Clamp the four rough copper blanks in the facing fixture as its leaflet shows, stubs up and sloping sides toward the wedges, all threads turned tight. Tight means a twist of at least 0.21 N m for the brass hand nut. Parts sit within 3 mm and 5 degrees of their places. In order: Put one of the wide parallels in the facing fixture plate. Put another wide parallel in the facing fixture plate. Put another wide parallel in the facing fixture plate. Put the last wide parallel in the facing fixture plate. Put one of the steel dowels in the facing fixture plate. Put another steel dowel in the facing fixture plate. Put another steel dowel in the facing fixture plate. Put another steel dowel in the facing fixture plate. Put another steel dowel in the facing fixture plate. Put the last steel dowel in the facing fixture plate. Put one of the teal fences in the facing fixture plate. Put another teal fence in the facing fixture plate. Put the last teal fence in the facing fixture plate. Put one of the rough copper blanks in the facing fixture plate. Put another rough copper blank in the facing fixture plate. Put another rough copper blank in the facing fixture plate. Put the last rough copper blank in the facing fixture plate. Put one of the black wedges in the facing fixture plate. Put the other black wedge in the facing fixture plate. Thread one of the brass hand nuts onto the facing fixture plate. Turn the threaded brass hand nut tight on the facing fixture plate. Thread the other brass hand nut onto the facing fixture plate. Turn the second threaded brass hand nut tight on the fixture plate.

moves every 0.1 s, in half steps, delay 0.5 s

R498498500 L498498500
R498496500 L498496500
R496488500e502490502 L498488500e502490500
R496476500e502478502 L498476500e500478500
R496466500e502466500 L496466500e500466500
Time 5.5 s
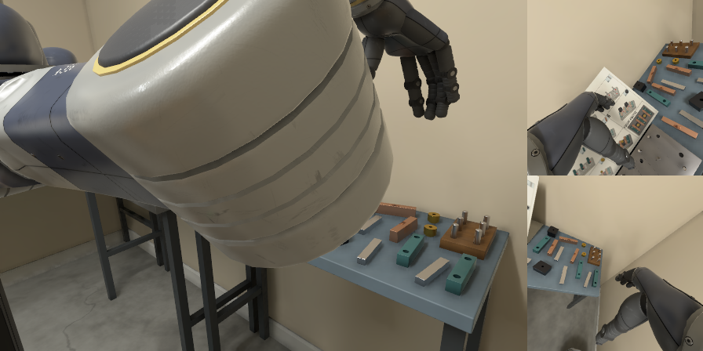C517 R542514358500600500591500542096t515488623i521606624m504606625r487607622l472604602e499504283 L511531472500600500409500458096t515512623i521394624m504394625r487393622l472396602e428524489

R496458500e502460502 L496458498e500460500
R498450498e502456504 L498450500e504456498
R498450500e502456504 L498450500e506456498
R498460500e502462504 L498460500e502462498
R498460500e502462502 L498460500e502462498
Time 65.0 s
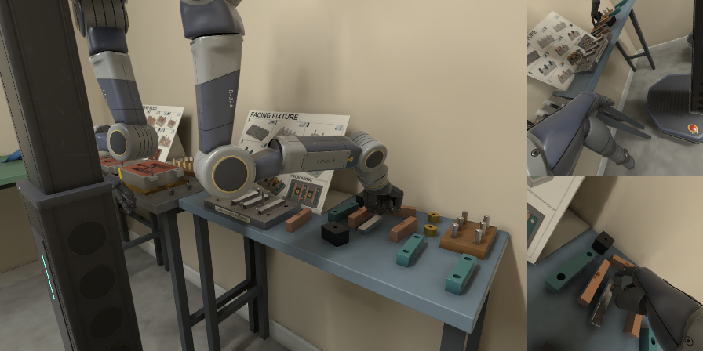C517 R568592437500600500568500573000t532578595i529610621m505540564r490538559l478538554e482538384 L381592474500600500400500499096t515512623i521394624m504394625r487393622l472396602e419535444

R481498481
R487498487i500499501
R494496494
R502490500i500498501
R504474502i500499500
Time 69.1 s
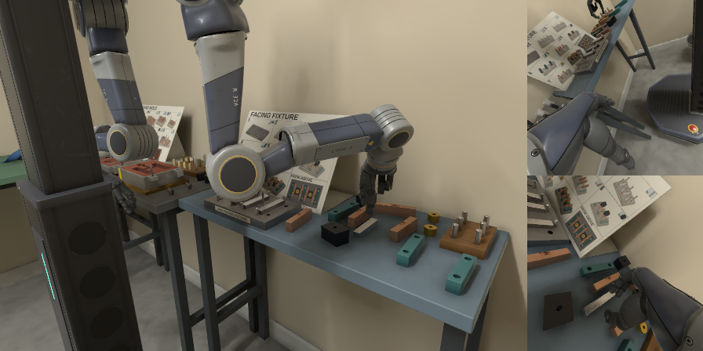C517 R560577431501600502517498598031t515523624i524569625m506570625r490540566l479539559e487538382 L381592474500600500400500499096t515512623i521394624m504394625r487393622l472396602e419535444

R492500496500466500500t500499500
R492502498502466500500
R490502497502466500500
R492504496500466500500
R494504498500466500500
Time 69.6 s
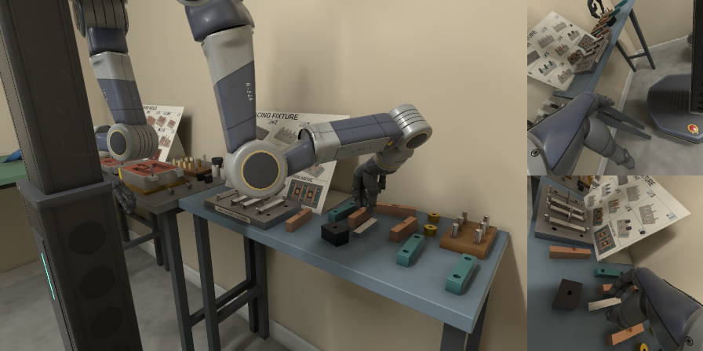C517 R558577430499600503483497599027t515526624i524568626m506568625r490540566l479539559e496536379 L381592474500600500400500499096t515512623i521394624m504394625r487393622l472396602e419535444

R494506498502464502500
R494506498502464502500e538484494
R496510498500470500500
R496516498500480500500
R496518498500488500500
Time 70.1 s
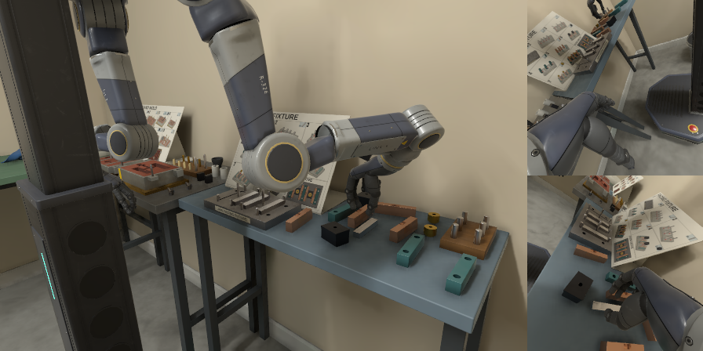C517 R557578429498600503452497588028t515525624i524568625m507568625r490540566l479539559e504534377 L381592474500600500400500499096t515512623i521394624m504394625r487393622l472396602e419535444

R498514498
R498510500
R498506500
hold
hold
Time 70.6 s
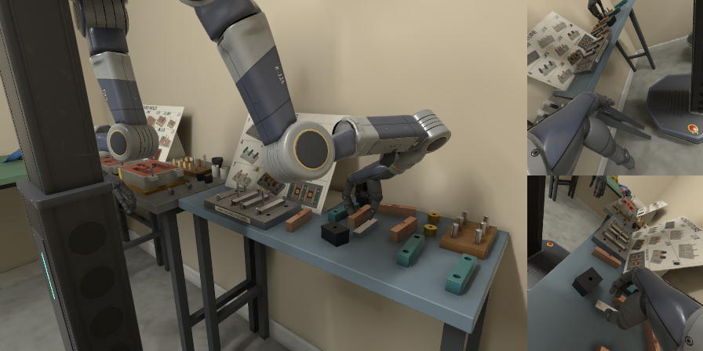C517 R556581429497600503429495570028t515525624i524568625m507568625r490540566l479539559e513530376 L381592474500600500400500499096t515512623i521394624m504394625r487393622l472396602e419535444

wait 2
R498510500
R498522500
R498530500
R498532500
R498524498
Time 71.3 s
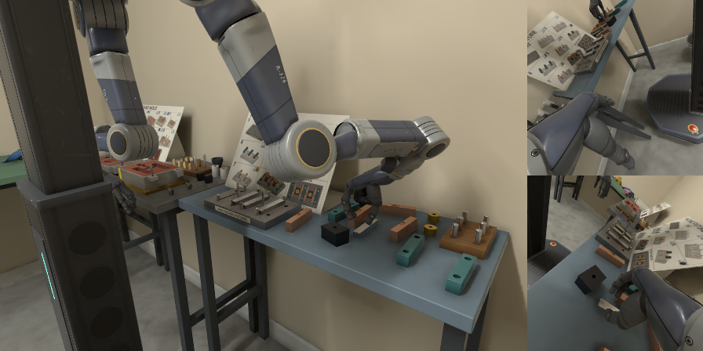C517 R556584429497600503427496569028t515525624i524568625m507568625r490540566l479539559e513530377 L381592474500600500400500499096t515512623i521394624m504394625r487393622l472396602e419535444

R498514498
R498506500
hold
hold
Rt500504500i500496500m499496500
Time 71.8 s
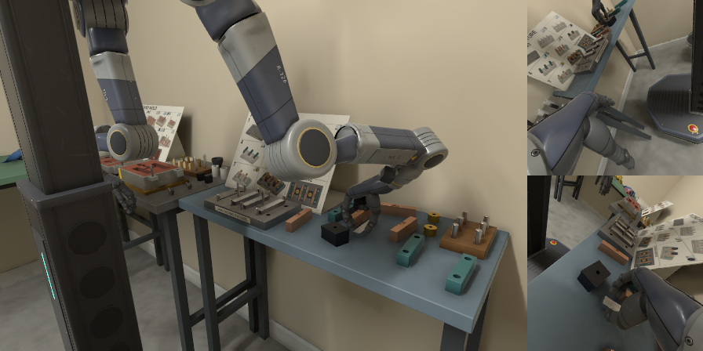C517 R555590429496600503427496569028t515525624i524568625m507568625r490540566l479539559e514530378 L381592474500600500400500499096t515512623i521394624m504394625r487393622l472396602e419535444

Rt500505500
Ri500495500m500496500
Rt500504500i500495500m500496500
Rt500504500i500495500m500496500
Rt500504500i500495500m500496500
Rt500503499i500498499m500499499
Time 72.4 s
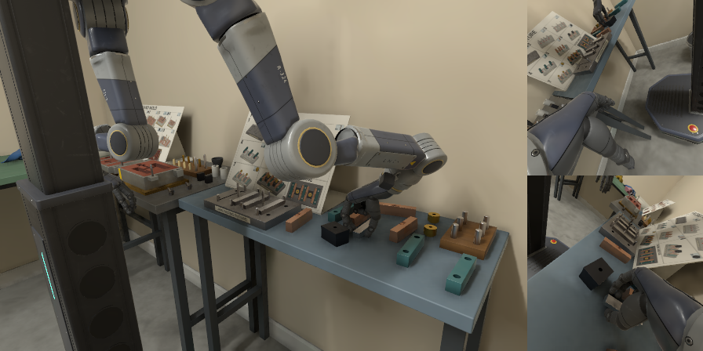C517 R555592429497600503427496569027t515526624i524568625m507567625r490540566l479539559e514530378 L381592474500600500400500499096t515512623i521394624m504394625r487393622l472396602e419535444

Rt501512496i499494498m500495498r500500498l500500498
Rt502521492i498491496m499491496r500500497
Rt502523491i498489496m499490495l501500497
Rt502523492i498488496m499489496r500500497
Rt502522492m500489495r500500497l501501498
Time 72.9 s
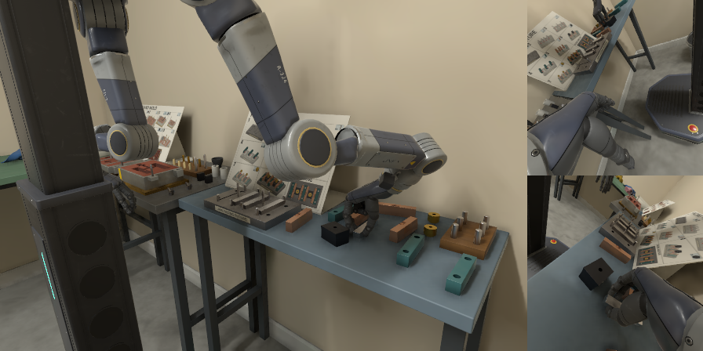C517 R555592429497600503427496569015t515531625i524561626m506561625r490540566l479539559e514530378 L381592474500600500400500499096t515512623i521394624m504394625r487393622l472396602e419535444

Rl500500498
Rr500500497l500500498
hold
R498496498r500501497l500501498
R498488498
R498476500
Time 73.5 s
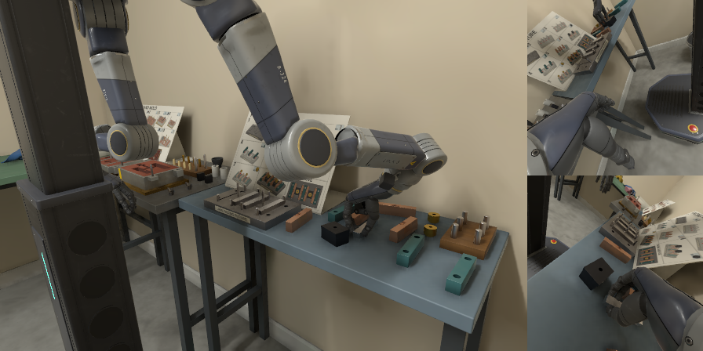C517 R555592429497600503427496569013t515533624i524561625m506561625r490540562l479539556e514530378 L381592474500600500400500499096t515512623i521394624m504394625r487393622l472396602e419535444

R498462500r500501498l500501498
R498448500
R496432500
R490424503502502498500r499502499l500501500
R467426518
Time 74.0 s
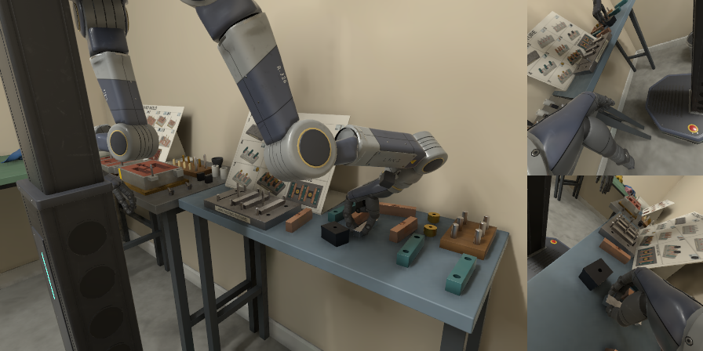C517 R556591429497600503427496569013t515533624i524560625m507561625r490541558l478540553e513530378 L381592474500600500400500499096t515512623i521394624m504394625r487393622l472396602e419535444

R442436533502500498500e472512500
R425458544502498498500
R415482549502498498500
R411494551502500498500
R411498551504500498500
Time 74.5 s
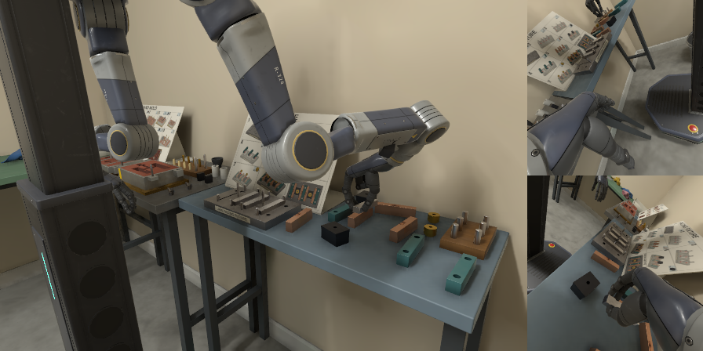C517 R554574430498600504428496569013t515533624i524560625m507561625r490543556l478542551e512531377 L381592474500600500400500499096t515512623i521394624m504394625r487393622l472396602e419535444

R411498551504500498500
R411498551504500498500
R413498551504500498500
R411498551504498498500
R411498551
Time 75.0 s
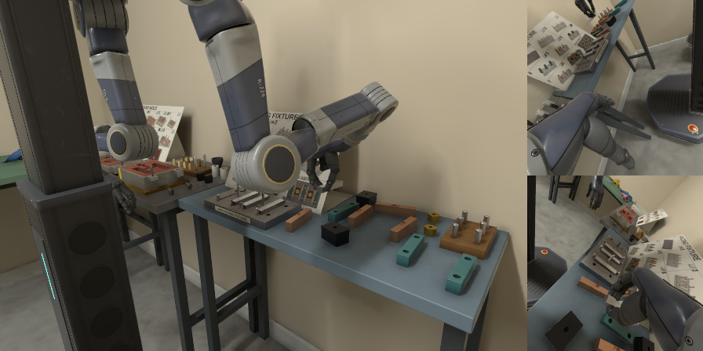C517 R533567443500600505427496569013t515533624i524560625m507561625r489543556l478542551e500535379 L381592474500600500400500499096t515512623i521394624m504394625r487393622l472396602e419535444

R413498549504500496500
R413498549
R411496551504500498500
R413496551504500498500
R413498549504500496500
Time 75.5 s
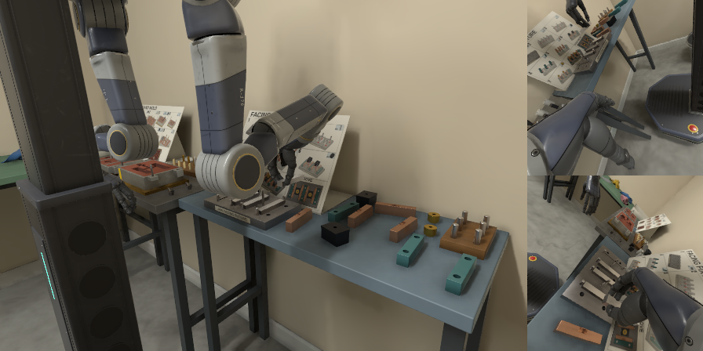C517 R508567458501600508427495568013t515533624i524560625m507561625r489543556l478542551e485538383 L381592474500600500400500499096t515512623i521394624m504394625r487393622l472396602e419535444

R413502549e552498509
R417510550504500498500
R432536540504500498500
R448560529
R473562515t503522491
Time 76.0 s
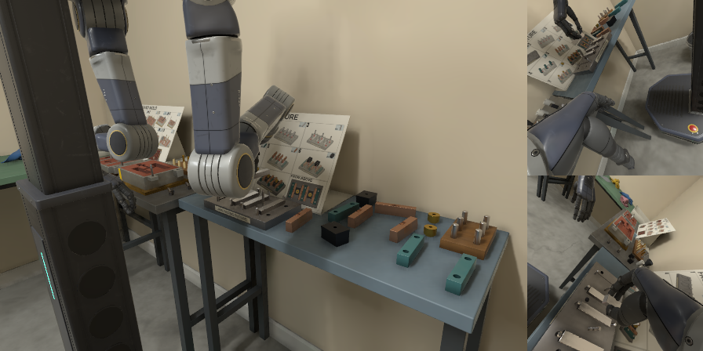C517 R484567473504599510427496568013t515533624i524560625m507561625r489543556l478542551e482538383 L380592474500600500400500499096t515512623i521394624m504394625r487393622l472396602e419535444

R494552504
R502536500
R502518498
R502508498502500498500
hold
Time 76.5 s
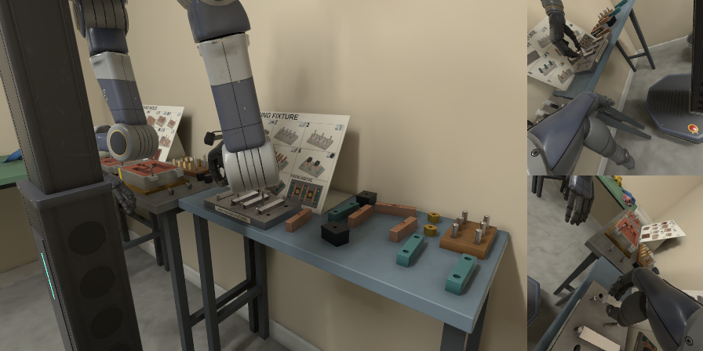C517 R465576484505599511426496568013t515533624i524560625m507561625r489543556l478542551e494537387 L380592474500600500400500499096t515512623i521394624m504394625r487393622l472396602e419535444

hold
hold
hold
hold
hold
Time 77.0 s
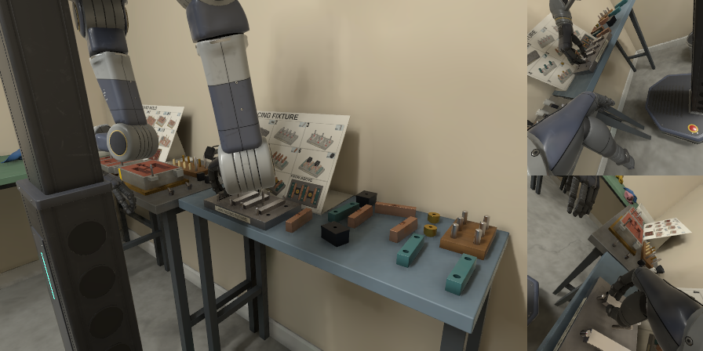C517 R465584484506599512427496568013t515533624i524560625m507561625r489543556l478542551e492537386 L380592474500600500400500499096t515512623i521394624m504394625r487393622l472396602e419535444

R498498498
R498500498
R500504498504500500500
R500510500508500500500
R498510500
R498506498504500498500
R502502496
R504500494
R502500494
R498498496
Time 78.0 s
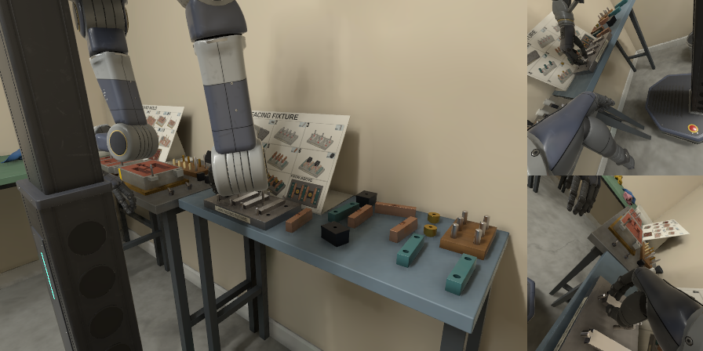C517 R465585485505599515427493568013t515533624i524560625m507561625r489543556l478542551e489538385 L380592474500600500400500499096t515512623i521394624m504394625r487393622l472396602e419535444

R496498496
R496498498498500502500
R498498498496498504500
R500500500
R500500500498502502500
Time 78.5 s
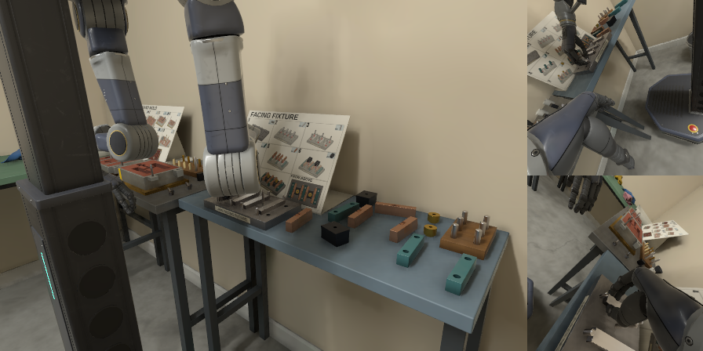C517 R466586484506598516427493568013t516533624i524560625m507561625r489543556l478542551e486538384 L380592474500600500400500499096t515512623i521394624m504394625r487393622l472396602e419535444

R500500498498504502500
hold
R500500498500498500500
hold
hold
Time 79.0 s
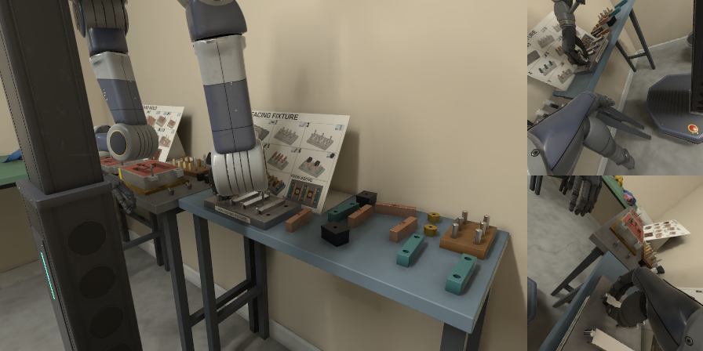C517 R465586484504599514426493567013t516533624i524560625m507561625r489543556l478542551e489538385 L381592474500600500400500499096t515512623i521394624m504394625r487393622l472396602e419535444

hold
R498502498t502511497i499494498m499494498
Rt500499500i500499500m500499500
Rt500499500i500501500m500501500
R500502498t500497500i500503500m500503500
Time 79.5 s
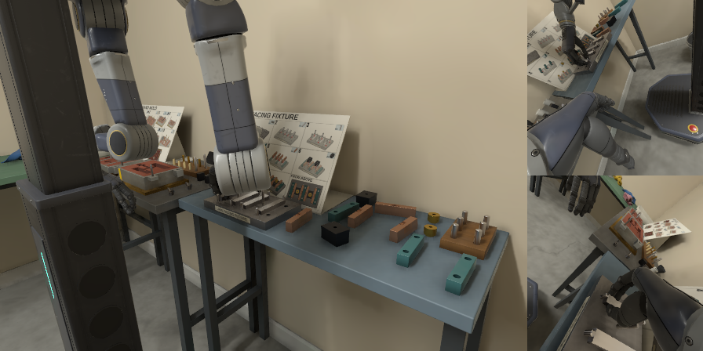C517 R465586484503599513427494568012t515533624i524560625m507561625r489543556l478542551e490537386 L380592474500600500400500499096t515512623i521394624m504394625r487393622l472396602e419535444

Rt500496500i500504500m500504499
hold
Rt500496501i500502500
Rt501496500
hold
Rt501495501
R500490498
